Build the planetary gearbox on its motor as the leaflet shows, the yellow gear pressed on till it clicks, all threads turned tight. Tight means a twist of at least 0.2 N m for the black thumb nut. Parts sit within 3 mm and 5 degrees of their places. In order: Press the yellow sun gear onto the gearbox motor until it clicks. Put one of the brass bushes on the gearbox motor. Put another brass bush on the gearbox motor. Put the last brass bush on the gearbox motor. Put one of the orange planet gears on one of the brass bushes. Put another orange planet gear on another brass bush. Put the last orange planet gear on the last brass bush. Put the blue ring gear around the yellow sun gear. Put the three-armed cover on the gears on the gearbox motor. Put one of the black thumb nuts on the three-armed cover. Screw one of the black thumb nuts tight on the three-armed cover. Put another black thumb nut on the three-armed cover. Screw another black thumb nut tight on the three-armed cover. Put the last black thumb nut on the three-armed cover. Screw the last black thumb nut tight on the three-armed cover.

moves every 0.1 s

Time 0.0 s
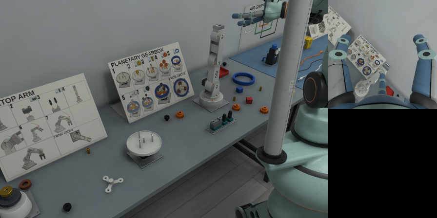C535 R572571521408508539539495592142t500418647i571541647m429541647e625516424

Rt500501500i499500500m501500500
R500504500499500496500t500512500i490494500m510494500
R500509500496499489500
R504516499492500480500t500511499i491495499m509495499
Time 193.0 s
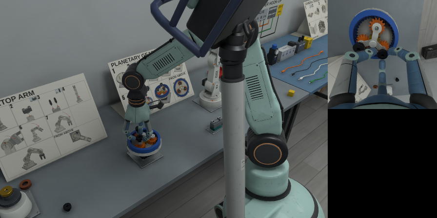C535 R474666446500600500502500400030t500477647i520512646m480511647e549559432

R500500500500445500500
R500500500501445500500
R500500500501443500500
R500501500500446500500
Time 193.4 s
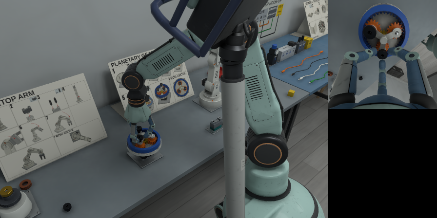C535 R474666446500600500576500435030t500477647i520512646m480511647e549559432

R500503500500459500500
R500504500500476501500
R500503500500489501500
hold
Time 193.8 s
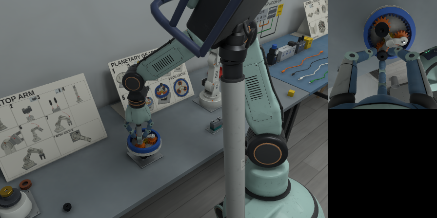C535 R474668446500600500593500462030t500477647i520512646m480511647e548559432

R500500500500499500500
R500500500
hold
Rt500506500i496498500m505498500
hold
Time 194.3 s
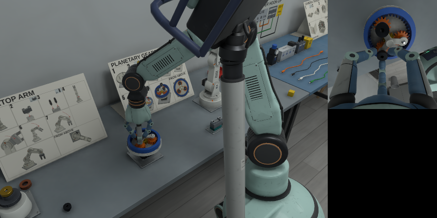C535 R474668446500600500593500463029t500478647i520511646m480511647e548559432

Rt500506500i496498500m505497500
Rt500500499i496497500m501499499
Rt500500499i498499500
Rt500506498i496497498m506496497
Rt500511496i492496495m511494495
hold
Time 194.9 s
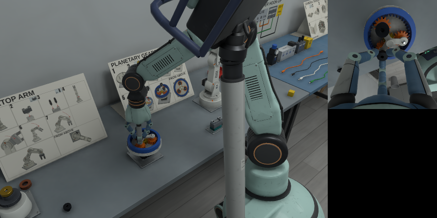C535 R474668446500600500593500463021t500482647i516509646m484510647e548559432

R500500500500504500500i492496496m510494496
R500500500500522500500t500508497
R501500500500541500500m509493496
R501500500500551499500i491495496m510492495
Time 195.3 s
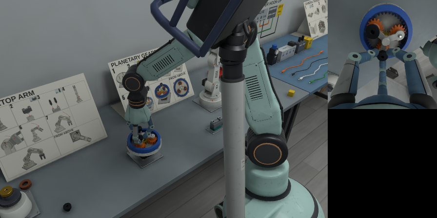C535 R474668446500600500569500428021t500482647i516509646m484510647e548559432

R500500500499552499500t500510496i490495495m511492494
R500500500499552500500t500511495i489494495m513492494
R500500500500553500500i488494494m513491493
R500500500500552500500t500511495
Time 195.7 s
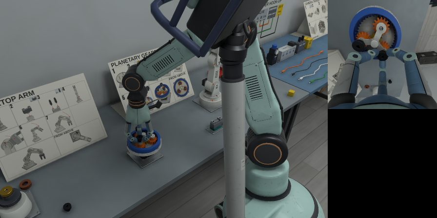C535 R474668446500600500498500400020t500483647i516509646m484510647e548559432

R500500500499552500500i488493494
R500499500499552500500
R500499500499552500500
R500500500500552500500
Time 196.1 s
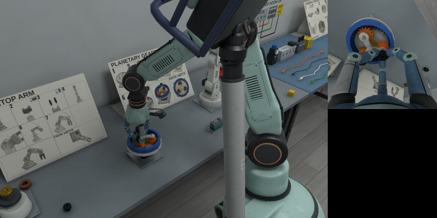C535 R475668446500600500428500431020t500483647i516509646m484510647e548559432

R500500500500553500500
R500499500499552500500
R500499500499552500500
R499500500499552500500
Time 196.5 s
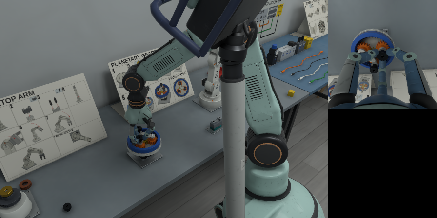C535 R475668446500600500400500502020t500483647i516509646m484510647e548559432

R499500501499552500500
R500499501499552500500
R500499501500552500500
R500500501500552500500
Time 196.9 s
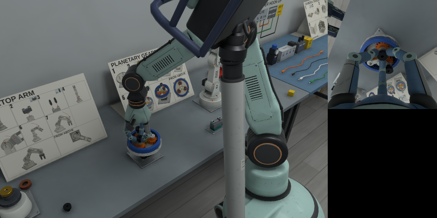C535 R474668446500600500432500573020t500482647i516509646m485509647e548559432

R500500500499552500500
R500499501499551500500
R500499501500552500500
R500499501500552500500i487495494m511491494
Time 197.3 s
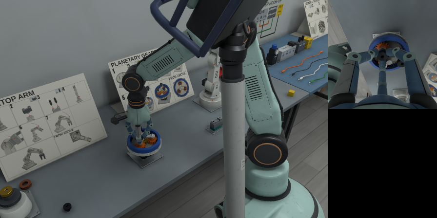C535 R474668446500600500504500600020t500482647i516509646m485509647e548559432

R500499501500551500500
R500500501500551500500
R500499500500552500500
R500499500500552500500
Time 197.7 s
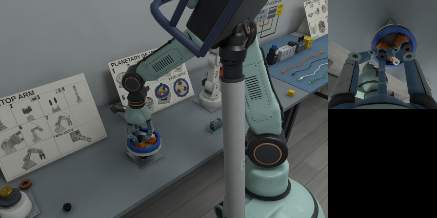C535 R474668446500600500573500568020t500482647i515509646m484509647e548559432

R500499500500549500500
R501499500500530500500
R501499500500511500500i489493494m513493493
Rt500510496i491494495m511494495
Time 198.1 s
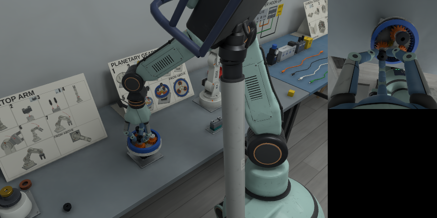C535 R474668446500600500593500537020t500482647i515509646m484509647e548559432

Rt500511495i490493494m512493494
Rt500509496i491495495m510494495
Rt500503499i497498499m503498499
R500498500t500499500i501501500m499501500
R500497500500498500500t500497500i503502500m497502500
R500496500500494500500t500496500i504502500m496502500
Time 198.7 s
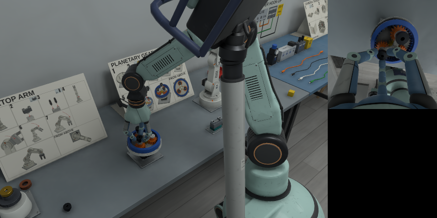C535 R474667446500600500592500539025t500479647i518510646m482510647e548559432

R500497500500484500500i503502500
R500499500500472500500t500497500i501501500m498501500
R500499500500459500500t500499499i501500500
R500499500500448500500
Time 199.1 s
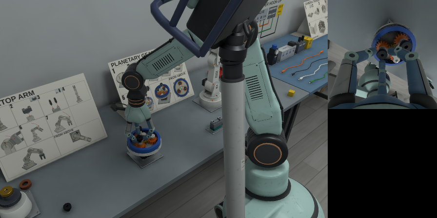C535 R474666446500600500562500579031t500476647i520511646m479511647e549559432

R500500500500445500500
R500501501500444500500
R500501501501444501500
R500500500501444501500
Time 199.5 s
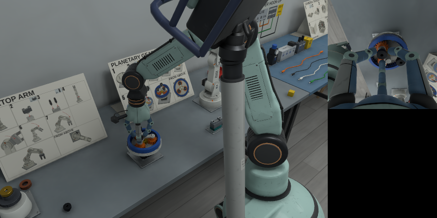C535 R474667446500600500482500598031t500476646i520511646m479511647e549559432

R500499499500445500500
R500500500500444500500
R500500501501444500500
R500500500501443500500
